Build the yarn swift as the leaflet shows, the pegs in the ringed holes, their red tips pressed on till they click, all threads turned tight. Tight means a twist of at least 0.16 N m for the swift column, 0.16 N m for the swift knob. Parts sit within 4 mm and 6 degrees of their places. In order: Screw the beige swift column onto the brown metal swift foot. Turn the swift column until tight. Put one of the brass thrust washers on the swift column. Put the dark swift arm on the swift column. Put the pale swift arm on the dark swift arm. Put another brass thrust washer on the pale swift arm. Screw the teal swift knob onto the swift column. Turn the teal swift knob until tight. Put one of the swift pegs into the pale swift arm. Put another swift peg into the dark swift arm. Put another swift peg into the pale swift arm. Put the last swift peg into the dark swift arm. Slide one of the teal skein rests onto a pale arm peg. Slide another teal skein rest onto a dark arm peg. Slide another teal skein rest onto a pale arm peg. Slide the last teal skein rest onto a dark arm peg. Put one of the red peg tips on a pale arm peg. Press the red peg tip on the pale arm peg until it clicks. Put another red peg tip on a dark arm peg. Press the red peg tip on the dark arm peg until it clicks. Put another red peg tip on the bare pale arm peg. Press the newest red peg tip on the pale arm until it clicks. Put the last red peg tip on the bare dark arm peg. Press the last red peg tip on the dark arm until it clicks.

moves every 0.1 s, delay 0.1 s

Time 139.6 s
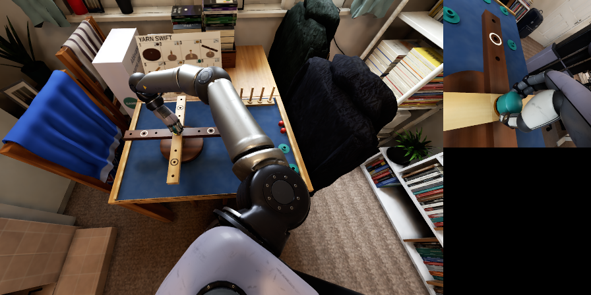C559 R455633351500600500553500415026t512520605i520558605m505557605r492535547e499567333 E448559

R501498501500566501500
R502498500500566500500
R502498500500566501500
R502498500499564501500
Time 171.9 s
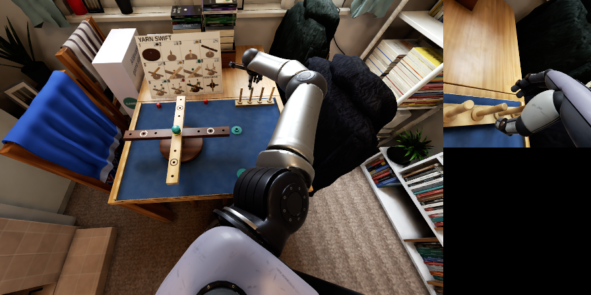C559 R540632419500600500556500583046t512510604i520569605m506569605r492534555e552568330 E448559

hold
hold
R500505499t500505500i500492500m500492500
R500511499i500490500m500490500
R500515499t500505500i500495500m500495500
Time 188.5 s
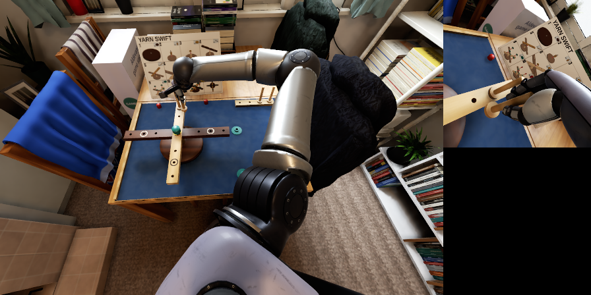C559 R455613372500600500445500583005t513530605i520549606m505547605r492535551e540554333 E448559

R439476459500480501500
R439477460499480501500
R440482460499481500500
R445499463500482500500
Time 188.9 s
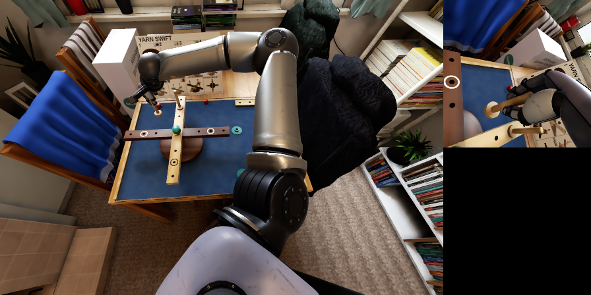C559 R433606357500600500426501567005t513530605i520549606m505547605r492535551e524546332 E448559

R452519468500485501500
R469533479500490501500
R485537490e482515503
R496527496
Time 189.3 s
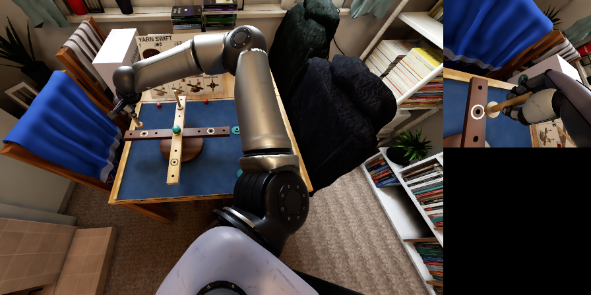C559 R421615349500600500417501556005t513530605i520549606m505547605r492535551e512547332 E448559

hold
hold
hold
R501499499
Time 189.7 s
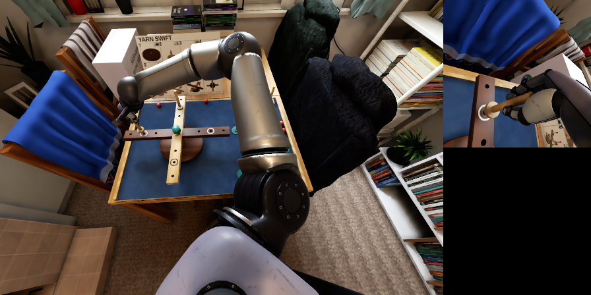C559 R420618349500600500417500556005t513530605i520549606m505547605r492535551e511549333 E448559

hold
R501501500
R500502500
R500504500
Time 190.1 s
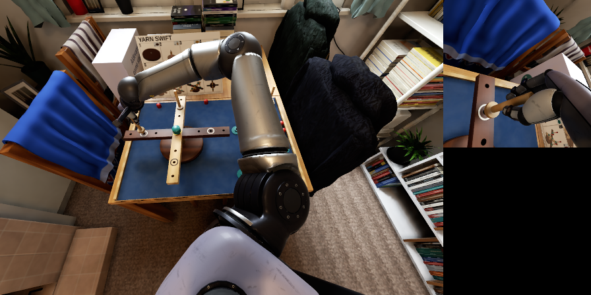C559 R420619349500600500417500556005t513530605i520549606m505547605r492535551e511549333 E448559

R500505499
R500506499
R500508499
R500510499
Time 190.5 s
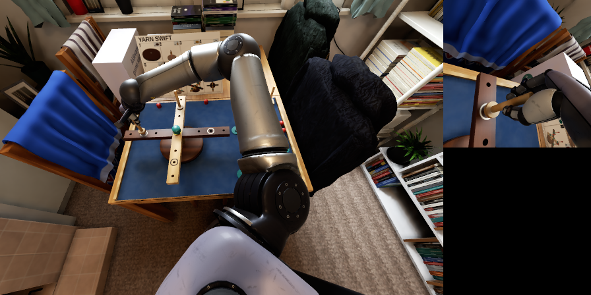C559 R420621349500600500417500556005t513530605i520549606m505547605r492535551e510550333 E448559

R500510499
R500507499
hold
R500500498
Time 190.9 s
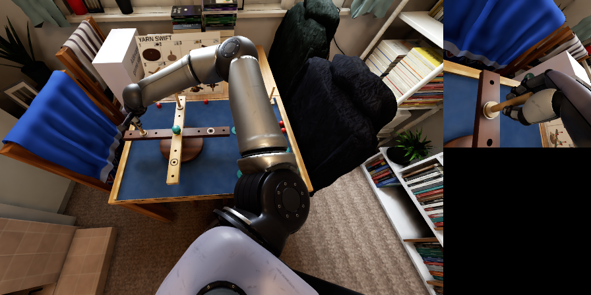C559 R420624349500600500417500556005t513530605i520549606m505547605r492535551e510551333 E448559

hold
hold
hold
R500498499t501504499i500498499m500498499
Rt500501500i500499500m500499500
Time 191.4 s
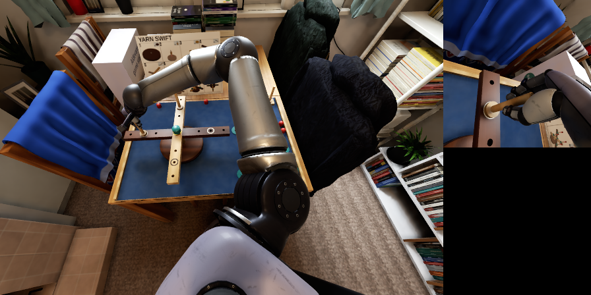C559 R420624349500600500417500556005t512530605i520549606m505547605r492535551e510551333 E448559

R500497499t500499500i500501500m500501500
R500495499t500498500i500502500m500502500
R500484499t500497500i500504500m500504500
R500470499t500496500i500505500m500505500
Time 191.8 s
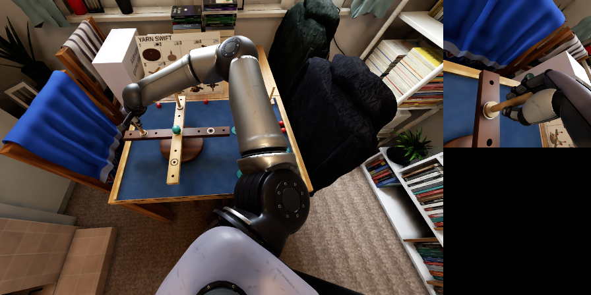C559 R420623349500600500417500556009t513528605i520551606m505548605r492535551e510550333 E448559

R500452499t500492500i500508500m500510500r500500502
R504442500500501500500i500506500r500499503
R522452509500505500500
R542471520500510500500i500501500r500500502
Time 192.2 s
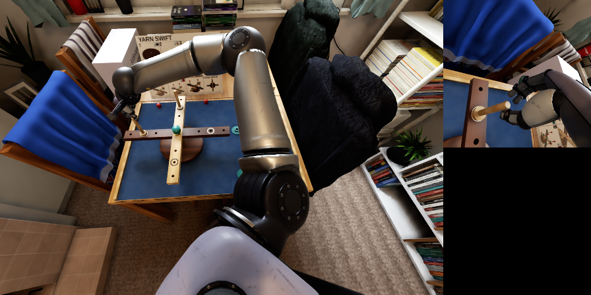C559 R421606350500600500418500557024t512521605i520558606m506557605r492534554e516544331 E448559

R557493529500514500500r500500501
R563505532500516500500
R564511533500517499500e554523501
R564513533500517499500e552530499
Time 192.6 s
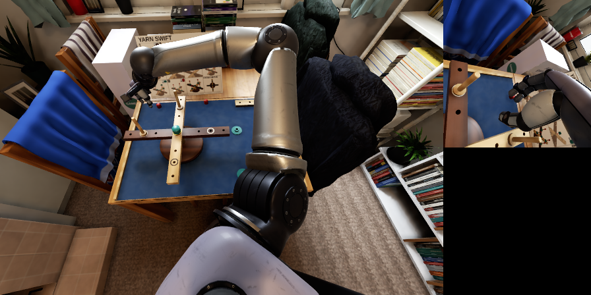C559 R441603360499600500429499570026t512520605i520559606m506559605r492534555e535549332 E448559

R564514533500516499500
R565514533500516499500
R565514533500516499500
R564514533500517499500
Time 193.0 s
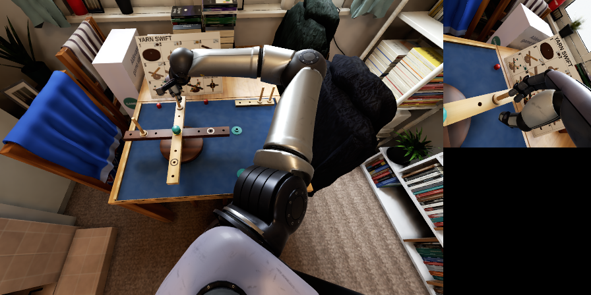C559 R465609373499600499445500583026t512520605i520559606m506559605r492534555e552562330 E448559

R564514533500517500500
R564514533500517499500
R565514533500516499500
R565513534501516499500
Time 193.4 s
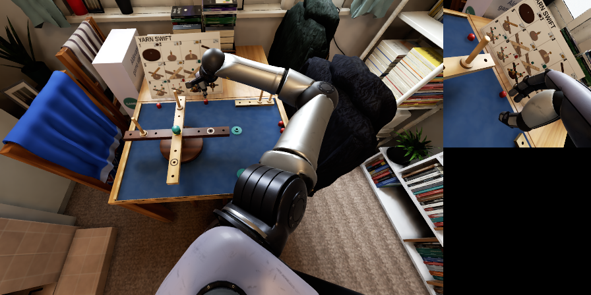C559 R488614385499600499463500593026t512520605i520559606m506559605r492534555e563578324 E448559

R565513534501517499500
R565513534501517499500
R565514534500517499500
R565514534500517499500
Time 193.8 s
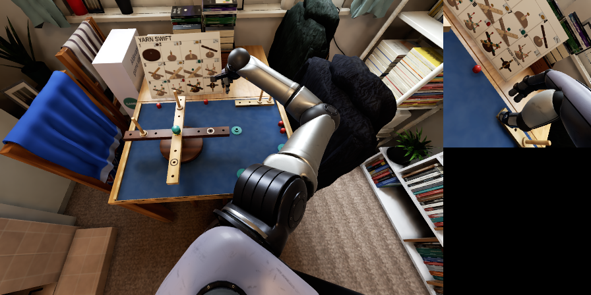C559 R512619398499600500483500599026t512520605i520559606m506559605r492534555e567586319 E448559

R565513534500517499500
R564513533501516499500
R563512533501516499500
R559513531501515499500
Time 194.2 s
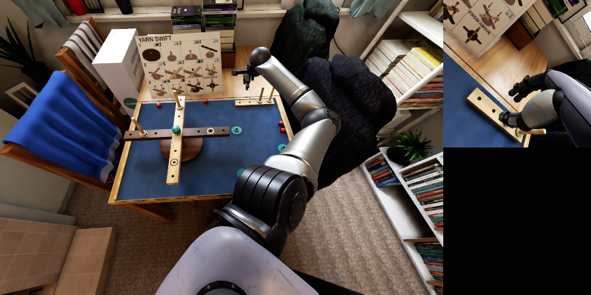C559 R536625410499600499504501600026t512520605i520559606m506559605r492534555e567586319 E448559

R548516526501513499500
R535518519501509499500
R520512511501505500500
hold
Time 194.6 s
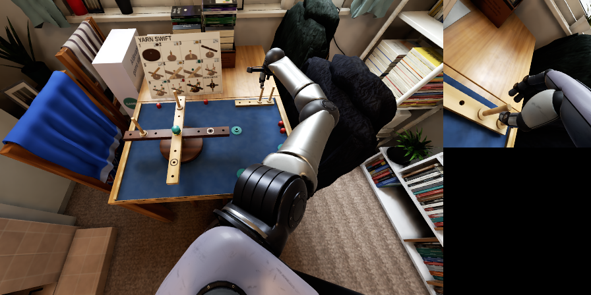C559 R553631419500600499518501598026t512520605i520559606m506559605r492534555e564580323 E448559

R501499500501501500500
R499499499
hold
hold
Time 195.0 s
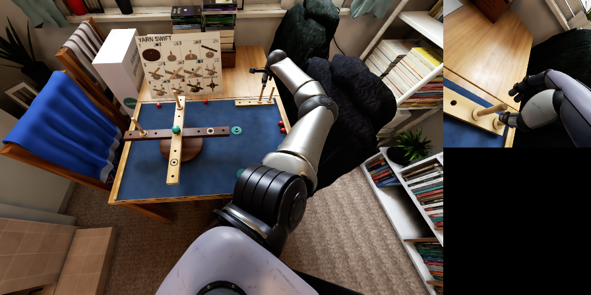C559 R554632420500600500520500598026t512520605i520559606m506559605r492534555e564580323 E448559

R499510499
R499521499
R499528499
R499528499
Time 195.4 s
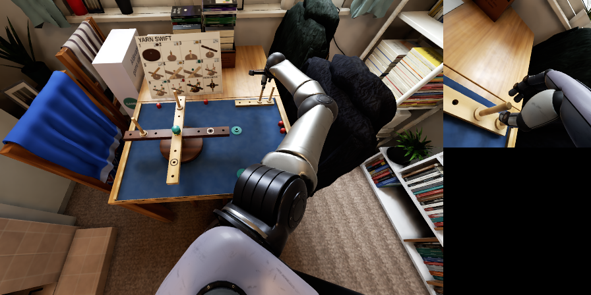C559 R553637420500600500520500598026t512520605i520559606m506559605r492534555e562578324 E448559

R501524499
R501518499
R500510499
hold
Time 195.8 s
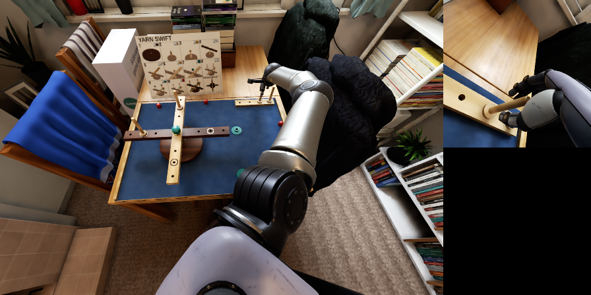C559 R554646420500600500520500598026t512520605i520559606m506559605r492534555e556571329 E448559

hold
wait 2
R499499498
Rt500506500i500494500m500494500
hold
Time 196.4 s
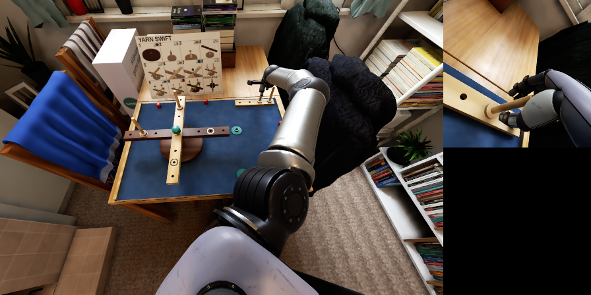C559 R554646420500600500520500598026t512520605i520559606m506559605r492534555e555571329 E448559

Rt500506500i500494500m500494500
Rt500506500i500494500m500494500
Rt500506500i500494500m500494500
Rt500506500i500494500m500494500
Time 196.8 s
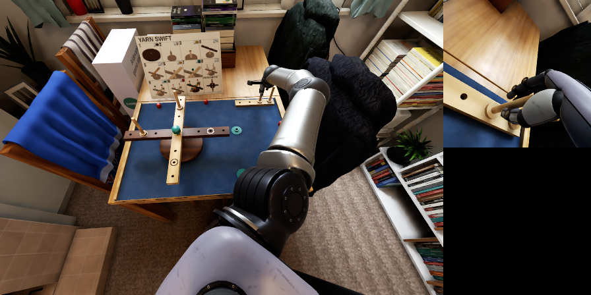C559 R554647420500600500520500598011t513528605i520551606m506551606r492534555e556571329 E448559

Ri500493500
Rt500501499i500493499m500499499
Rt500507498i499497499m499496498
Rt501508497i499499498r500500498
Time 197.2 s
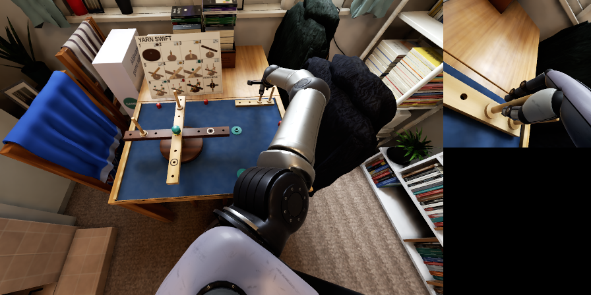C559 R554646420500600500520500598006t512528605i521545606m506548606r492534555e556571329 E448559

Ri499501499
Rt501507498r500500497
Ri499498499
hold
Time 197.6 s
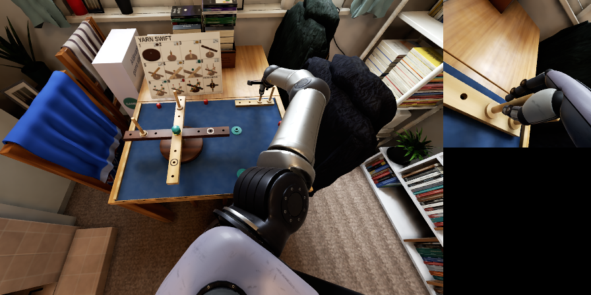C559 R554647420500600500520500598005t513531605i520547605m505548606r492534553e555571329 E448559

hold
hold
Rt499506498r500501499
R499498498
hold
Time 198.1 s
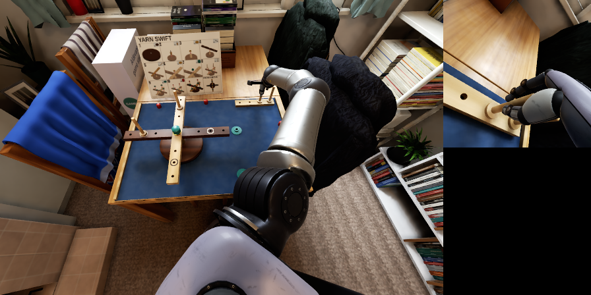C559 R554647420500600500520500598005t513530605i520547605m505548606r492534551e556571329 E448559

R499498497
hold
hold
hold
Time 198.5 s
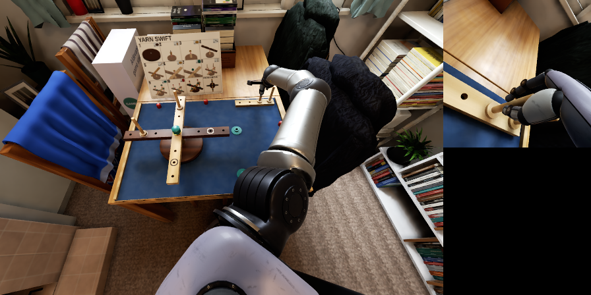C559 R554646420500600500520500598005t513530605i520547605m505548606r492535551e556571328 E448559

R500492497t498505498
R496487495e521524487
R493483494e523539481
R487483487500501500500e521541479
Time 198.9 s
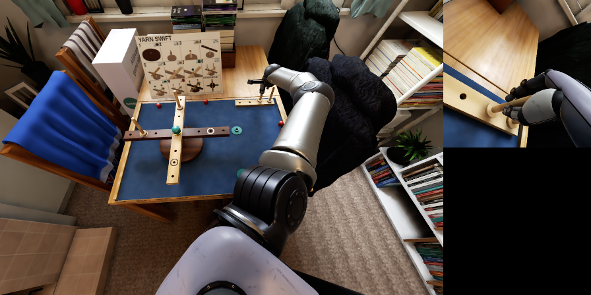C559 R553644419499600500520501598005t512530604i520546605m505548606r492535551e562578324 E448559

R481484479e518533480
R474484470500502499500e518525479
R465481461500503499500e517521478
R457479453500504500500
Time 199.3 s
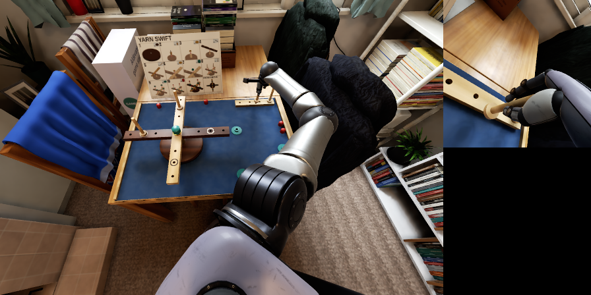C559 R545638411500600499521501598005t512530604i520546605m505548606r492535551e569589317 E448559

R452477448500504500500
R450477446500504500500
R448478445500504500500
R448479445499504500500e498499502
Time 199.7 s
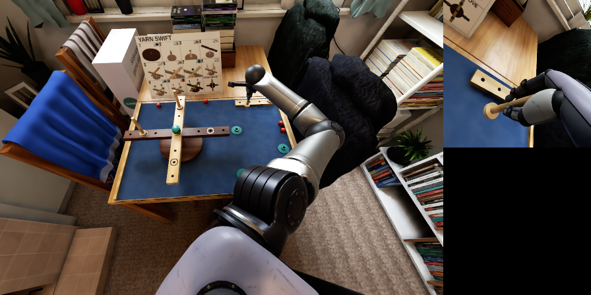C559 R529630393500600501527499596005t512530604i520546605m505548606r492535551e572592312 E448559

R447479445499503500500
R447479445498503500500
R447479445498503500500
R447479445498503500500
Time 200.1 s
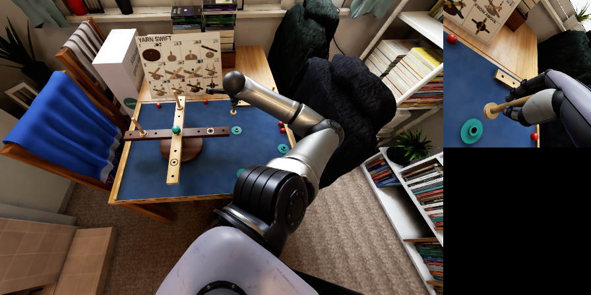C559 R510622373499600501531499595005t512530604i520546605m505548606r492535551e569589316 E448559

R447479445499503500500
R448479445499504500500
R449479445499504499500
R450479445498504499500t500506499
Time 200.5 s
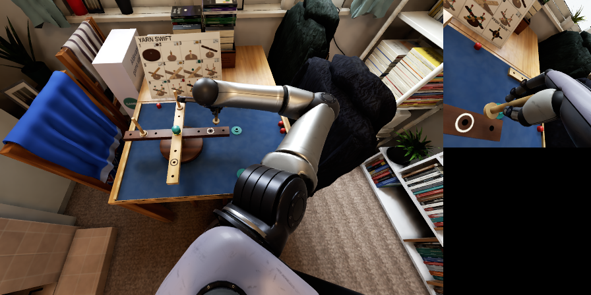C559 R492614354499600501536499593005t512530604i520546605m505548606r492535551e557568328 E448559

R450479444498504499500
R449480444498504499500
R448482443498504500500
R449488444499504500500e424454486
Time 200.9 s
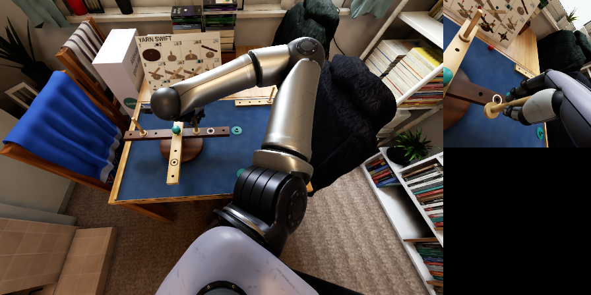C559 R471606332500600501541499591005t512530605i520546605m505549606r492535551e532543331 E448559

R453505449499504500500
R461523457
R475537471498502500500
R488539485
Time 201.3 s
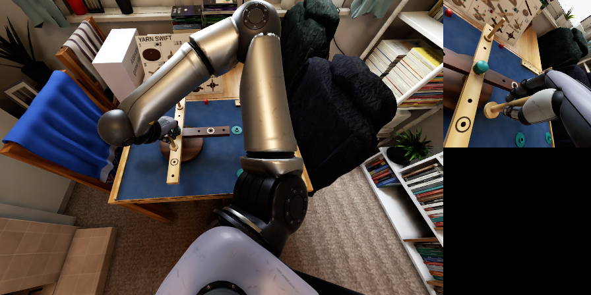C559 R458609318500600501543499590005t512530605i520546605m505549606r492535551e508536326 E448559

R497527495
hold
hold
hold
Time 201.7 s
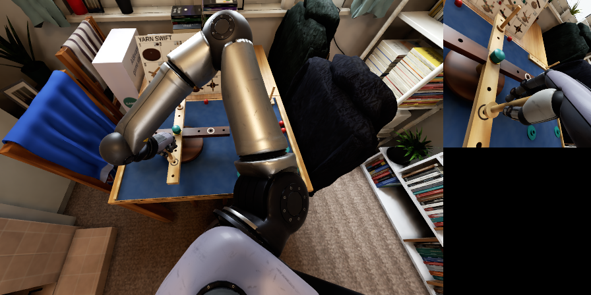C559 R457618316500600500544500590005t512530605i520546605m505549606r492535551e504539326 E448559

hold
hold
hold
R500500499
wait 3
R499500500500500498500
R499500500500500496500
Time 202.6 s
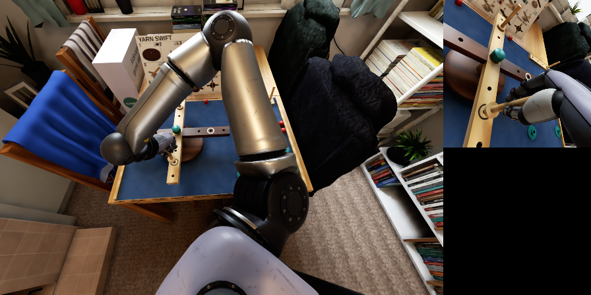C559 R457618316500600500544500590005t512530605i520546605m505549606r492535551e503539326 E448559

R498501500501500496500
R498502500501500497500
hold
R500501499500500499500t501506499m500495498
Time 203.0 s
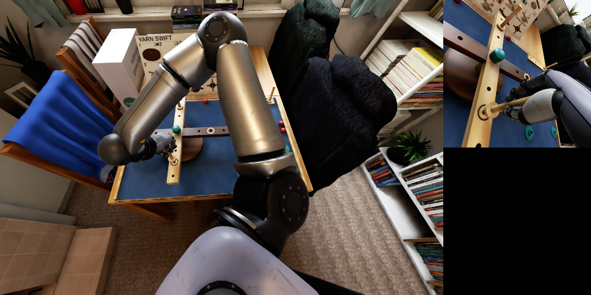C559 R456619316504600500544498590005t512530605i520546605m505549606r492535551e501539326 E448559

hold
hold
hold
R499499497
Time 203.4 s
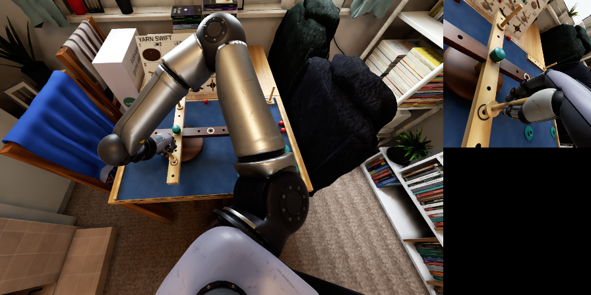C559 R456619316505600500544498590005t513530605i520546605m505548606r492535551e501539326 E448559

R499498496
hold
hold
hold
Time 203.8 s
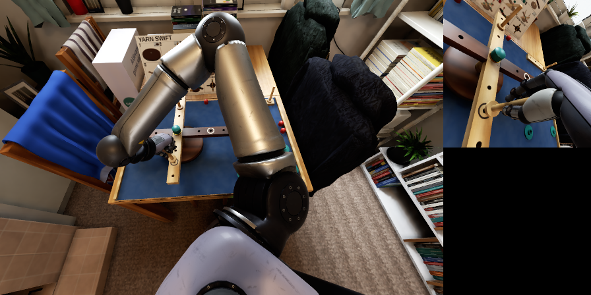C559 R456618315505600500544498590005t513530605i520546605m505548606r492535551e501539325 E448559

R500499500498500501500
R501498501497500501500
R501499501496500502500
R501500501
R500501500498500501500
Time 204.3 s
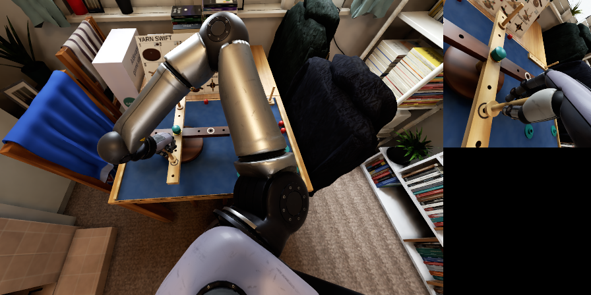C559 R456618316503600496544502590005t513530605i520546605m505548606r492535551e503539326 E448559

hold
R500500499
hold
hold
R500501499
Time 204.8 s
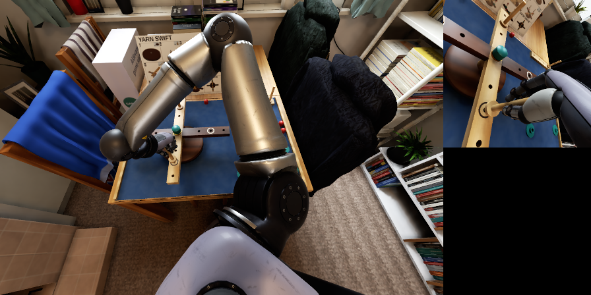C559 R457619316503600495544503590005t513530605i520546605m505548606r492535551e504540327 E448559

R500503499t499506498i500499500
R500506499
R499508499
R499510499
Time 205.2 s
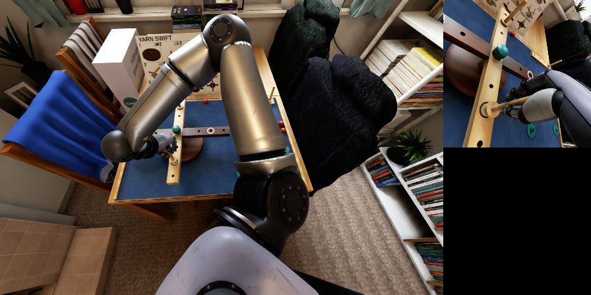C559 R457621316503600495544503590005t512530605i520547606m505548606r492535551e503540327 E448559

R500511499
R500508499
hold
hold
